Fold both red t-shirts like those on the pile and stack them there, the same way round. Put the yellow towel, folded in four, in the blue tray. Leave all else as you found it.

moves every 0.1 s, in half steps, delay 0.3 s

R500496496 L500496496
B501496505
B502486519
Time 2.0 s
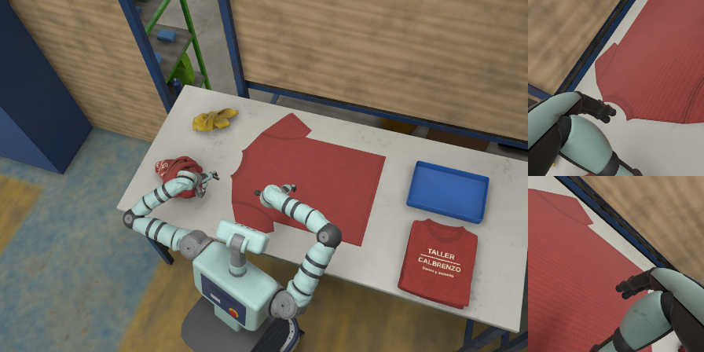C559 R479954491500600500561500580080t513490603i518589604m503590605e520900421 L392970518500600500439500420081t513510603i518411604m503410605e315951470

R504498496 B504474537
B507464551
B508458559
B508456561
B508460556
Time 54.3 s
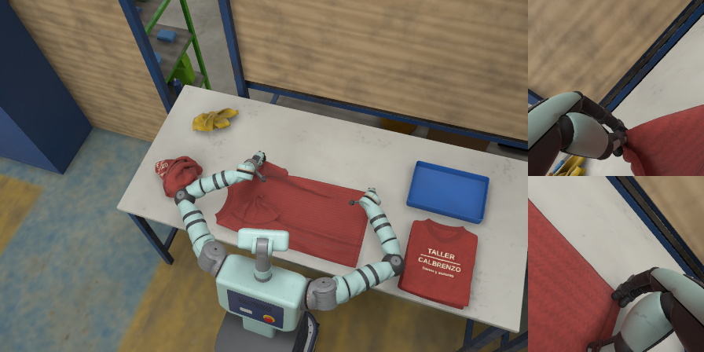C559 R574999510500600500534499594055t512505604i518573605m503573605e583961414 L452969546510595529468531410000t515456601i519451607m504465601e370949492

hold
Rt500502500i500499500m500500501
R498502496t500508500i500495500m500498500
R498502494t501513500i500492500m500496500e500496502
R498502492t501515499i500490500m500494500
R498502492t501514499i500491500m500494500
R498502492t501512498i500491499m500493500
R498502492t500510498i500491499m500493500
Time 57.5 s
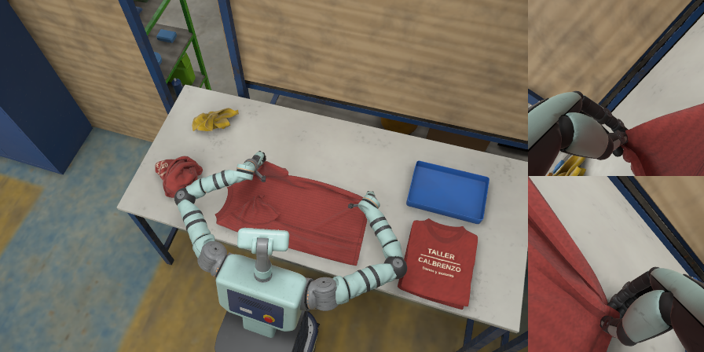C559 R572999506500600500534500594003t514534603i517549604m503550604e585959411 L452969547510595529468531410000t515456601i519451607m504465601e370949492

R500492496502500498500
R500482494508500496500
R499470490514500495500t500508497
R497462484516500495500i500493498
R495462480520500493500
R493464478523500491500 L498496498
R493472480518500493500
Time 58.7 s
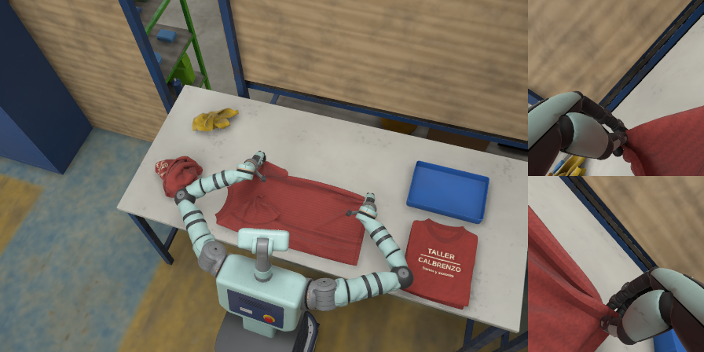C559 R571994500509597524533474591002t514534603i518548605m503548604e589956399 L452969547510595529468531410000t515456601i519451607m504465601e370949492

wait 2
Ri499493497
Lt502477485i496528486m500502499
Lt501482490i497524489m500501500
Lt501485492i497522491m500499501
Lt500488494i497520492m500498502
Lt500489495
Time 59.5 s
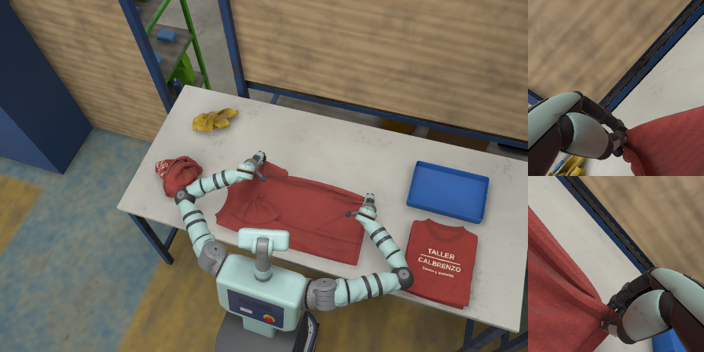C559 R571993500509597524533474591002t514534603i517548605m503548604e589956399 L452969547510595529468531410000t515456601i519451607m504466600e370949492

Lt500491496i497519493m500498502
Lt499491496i496518493m500498501
Lt498492497i496517494 B498500500
Lm500498501 B488500500
Lt498493497 B472500500
B459500499
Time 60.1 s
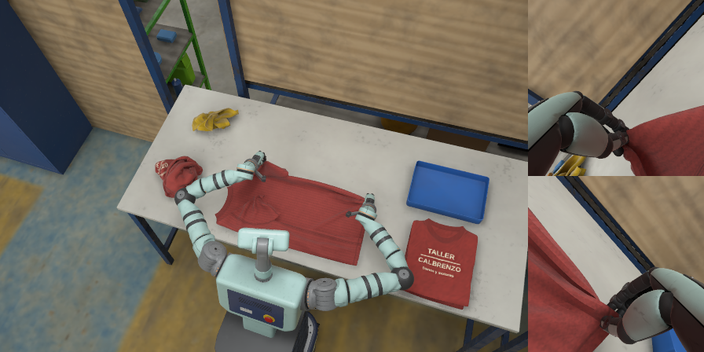C559 R571994500509597524533474591002t514534603i517548605m503548604e589956399 L452969547510595529468531410000t516457602i521451607m504464602e370949492

B454500499
R496492492502500500500 B459500499
B471500500
B487500500
hold
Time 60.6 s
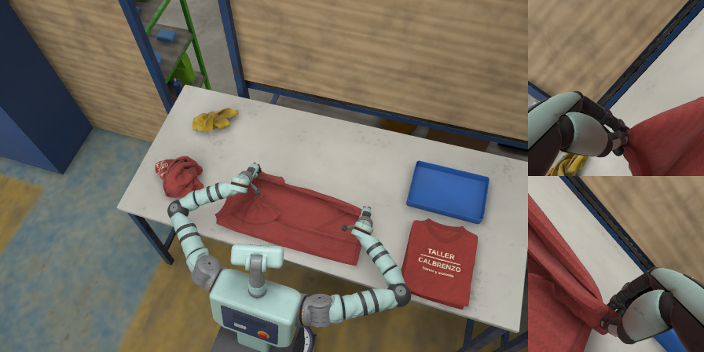C559 R565992481509596525533473591001t514534603i517548605m503548604e583955383 L446968528511595530468531411000t516456602i521450608m504464602e364949476

hold
hold
hold
R497490488
hold
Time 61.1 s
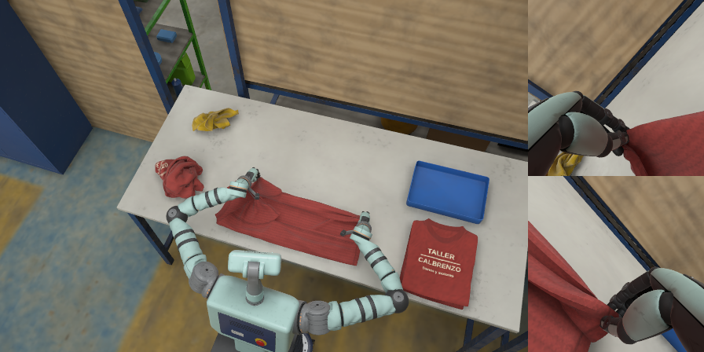C559 R564994479509597524533475591001t514534603i517548605m503548604e581956376 L445970526510595528467530410000t516456602i521450608m504464602e362949470

hold
hold
hold
hold
hold
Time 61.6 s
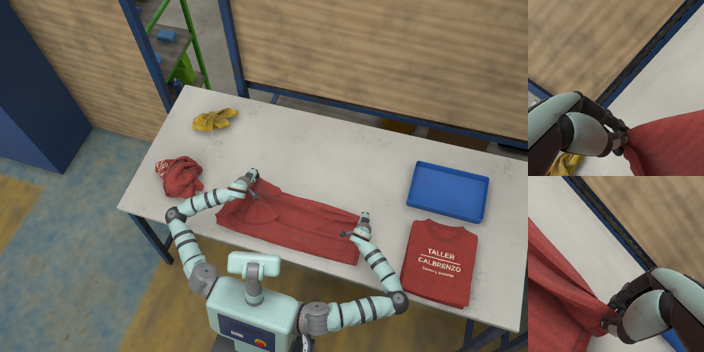C559 R563994478509597524533474591001t514534603i517548605m503548604e581956376 L445969525510595529467531411000t516456602i521450608m504464602e362949470

R498498498504500498500 L493504484
R498502500508500496500 L488512469502500500500
R496504498514500495500 L483518455
R496504498518500493500 L479524447502500498500
R498506496518500493500 L479530445502500498500
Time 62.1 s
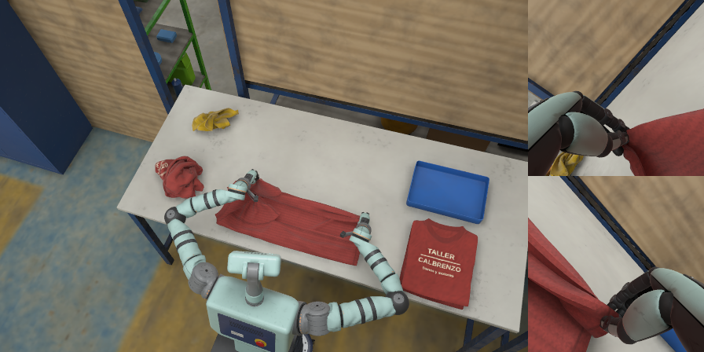C559 R563994478510596526533472590001t514534603i517548605m503548604e581956376 L444970522510595529467531411000t516456602i521450608m504464602e361949469

R498506496518500495500 L479532449502500498500
R498506498516500495500 L481536453
R498508498514500495500 L485538455
R498508498512500495500 L484542459
R498506496512500495500 L484546461498500502500
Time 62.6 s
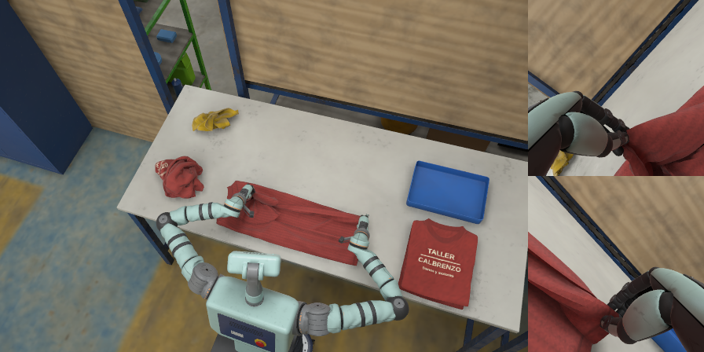C559 R563996478515590541531456584001t514534603i517548605m503548604e581961372 L439978509512594532468534412000t516456602i521450608m504464602e352951464

R498506496510500497500 L486550463496500502500
R498506496510500497500 L488550467496500502500
R498504496508500496500 L491540475
R498502496506500498500 L495528484
L497514490
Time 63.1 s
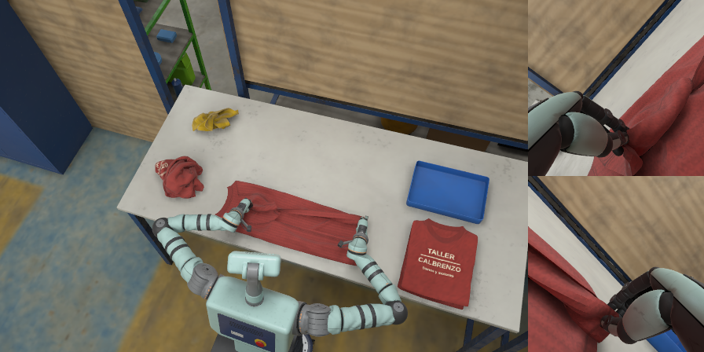C559 R563998478519584551529446579001t514534603i517549605m503548604e580967369 L435992498511595530468532411000t516456602i521450608m504464602e347955460

hold
hold
hold
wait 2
R500496502492500502500 L500498498496500502500
R502496506484500505500 L500500498492500504500
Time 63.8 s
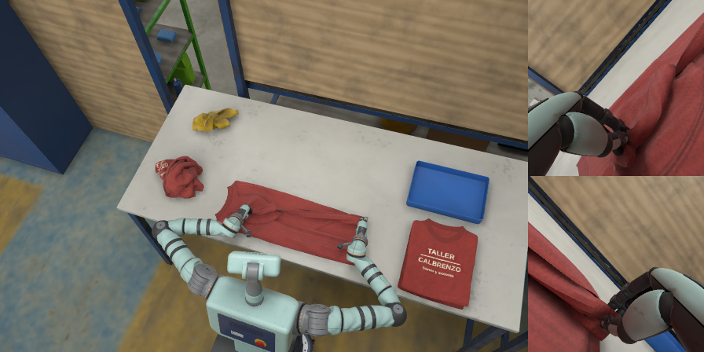C559 R563999478520582554528442577001t514534603i517549605m503548604e580969368 L434998495511595530468531411000t516456602i521450608m504464602e346959459

R504496508482500507500 L498500500492500504500
R504496508482500507500 L498500500492500504500
R502494506482500507500 L500500498492500502500
R502494506484500507500 L500498496492500502500
R500496502490500503500
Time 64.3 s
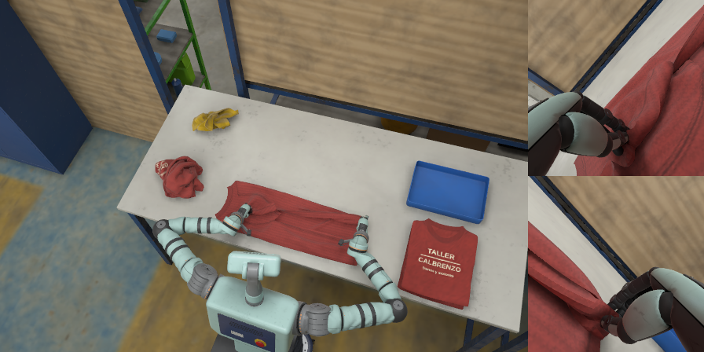C559 R563999479516588544530453583001t514534603i517549605m503548604e580966371 L434998495508597524467526409000t516456602i521450608m504464602e347958459

L498498498
hold
hold
hold
Rt500508497i500493498m500498500 Lt498494497i496517494m500498501
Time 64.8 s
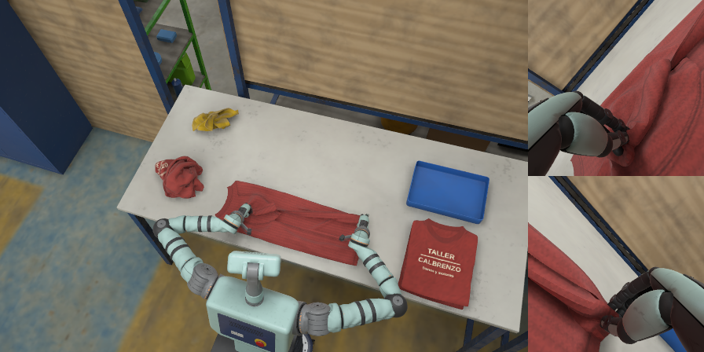C559 R564999480513593535532462587001t514534603i517548604m503548604e580962375 L434999495507598520467521408000t516456602i521450608m504464602e347957460

Rt500500499i500500499m500503500 Lt498504500i497508497m500490502
Rt499488501i500509501m500511501 Lt497519502i498492499m499480503
Rt499482502i500514501m500515501 Lt497528503i498488498m500475504
Rt499481501i500514501 Lt496530503i498488497m500477503
Rt500489500i500508500 Lt498518501i499491499m500486501
Rt500495500 Lt500507500m500494500
Lt500501500i500499500m500498500
hold
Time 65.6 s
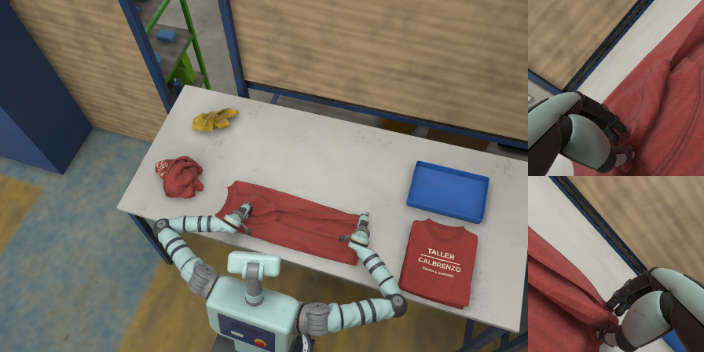C559 R564999480513593535532462587028t513520605i518560606m503561605e580962375 L434999495507598520467521408024t513478605i518440606m504442605e347957460

hold
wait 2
R496496492494500502500i500501500m500501500 L498496492494502504500
R495496484486500505500t500499500i500502500m500502500 L495496486488504505500t500501500i500499500m500499500
R492496473480500507500 L493494482484508507500
R488496465475500509500t500498500i500502500m500502500 L493492480479510509500t500502500i500498500m500498500
